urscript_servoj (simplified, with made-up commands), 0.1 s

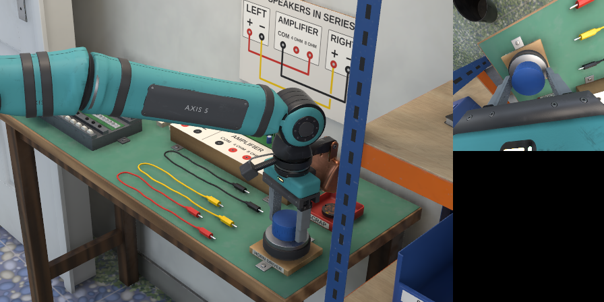R joints 28 11 97 0 73 -15, 673 -329 68, 0 0 -100, 23 97 0, 69. Camera -231 -1012 875, 63 59 -50, 69 -72 2
servoj([0.4911, 0.1876, 1.6868, -0.0043, 1.2659, -0.2567])
rq_move(94)

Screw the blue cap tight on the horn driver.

servoj([0.4929, 0.1844, 1.6919, 0.0004, 1.2549, -0.8751])
